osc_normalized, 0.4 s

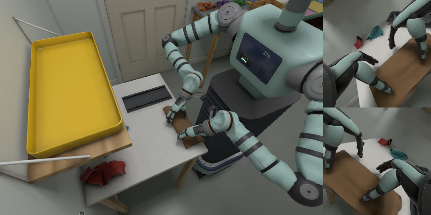R 411 -18 33, 1 26 -97, 99 13 4, 78, tips 13 -6 104, 18 84 105, 3 85 105. L 408 77 33, 1 -26 -97, -99 12 -5, 76, tips 13 6 105, 18 -81 107, 3 -85 105. Base. Camera 676 337 709, -26 -53 -80, -91 40 3

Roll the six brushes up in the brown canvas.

[0.009, -0.004, -0.078, -0.027, 0.045, 0.019, -0.95, 0.000, 0.000, 0.000, 0.000, 0.000, 0.000, 0.000, 0.000, 0.000, 0.007, 0.000, -0.080, 0.018, 0.049, -0.014, -0.89, 0.000, 0.000, 0.000, 0.000, 0.000, 0.000, 0.000, 0.000, 0.000, 0.000, 0.000, 0.000]
